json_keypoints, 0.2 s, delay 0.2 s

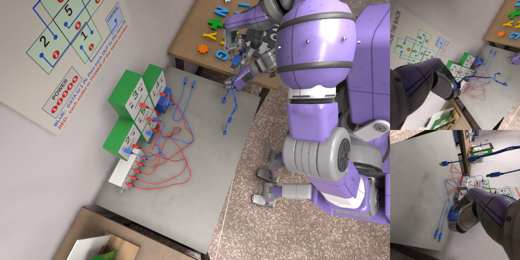R 471 -239 155, 67 -19 -72, 28 96 0, 13, tips 15 27 124, 15 67 126, 7 44 74, -10 41 66. L 450 -6 635, -4 38 -93, -92 35 18, 2, tips 16 -36 124, 16 -61 125, 7 -45 63, -11 -43 55. Base. Camera 445 364 1094, 11 -34 -93, -96 -28 -1
{"right": {"points": [391.3, -216.3, 241.9, 466.5, -255.0, 155.2, 475.7, -223.2, 155.3], "thumb": [14.9, 27.3, 124.1], "index": [15.4, 66.9, 125.5], "middle": [6.5, 43.7, 73.9], "ring": [-10.0, 40.7, 65.8]}, "left": {"points": [454.3, -51.4, 746.3, 439.7, -2.3, 637.1, 460.1, -10.0, 633.2], "thumb": [15.5, -35.7, 123.9], "index": [15.6, -60.9, 125.4], "middle": [6.6, -44.6, 62.8], "ring": [-10.7, -42.8, 55.5]}, "base": [0.0, 0.0, 0.000]}

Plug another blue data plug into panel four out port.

{"right": {"points": [391.3, -216.3, 241.9, 466.5, -255.0, 155.3, 475.7, -223.1, 155.3], "thumb": [15.5, 27.4, 124.7], "index": [15.3, 67.4, 125.1], "middle": [6.6, 43.7, 73.7], "ring": [-10.0, 40.7, 65.9]}, "left": {"points": [454.2, -51.3, 746.4, 440.6, -2.7, 637.1, 459.1, -9.6, 633.6], "thumb": [16.5, -44.7, 121.0], "index": [17.5, -50.6, 122.2], "middle": [6.6, -44.6, 62.7], "ring": [-10.7, -42.4, 55.7]}, "base": [0.3, 0.1, 0.000]}
